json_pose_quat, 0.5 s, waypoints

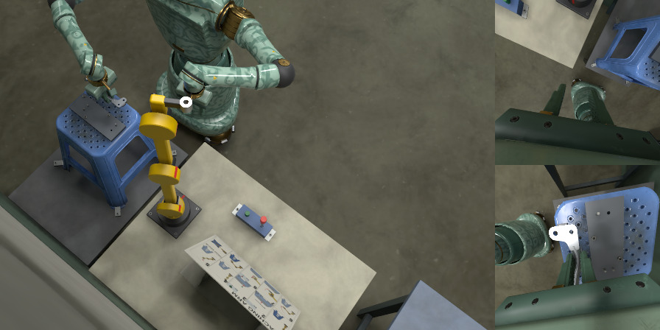R 544 -26 194, -1 10 -99, 100 -1 -1, 13. L 445 297 311, 3 1 -100, 12 -99 -1, 44. Base. Camera 1073 799 1877, -33 -14 -93, -55 84 7
{"right": {"position": [0.544, -0.026, 0.194], "rotation": [0.039, -0.709, -0.703, -0.034], "gripper": 0.013}, "left": {"position": [0.445, 0.297, 0.311], "rotation": [0.005, -0.998, -0.061, -0.017], "gripper": 0.044}, "base": [0.000, 0.000, 0.000]}

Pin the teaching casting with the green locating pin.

{"right": {"position": [0.567, -0.025, 0.188], "rotation": [0.037, -0.699, -0.713, -0.036], "gripper": 0.000}, "left": {"position": [0.485, 0.393, 0.247], "rotation": [0.021, -0.985, -0.162, -0.048]}}
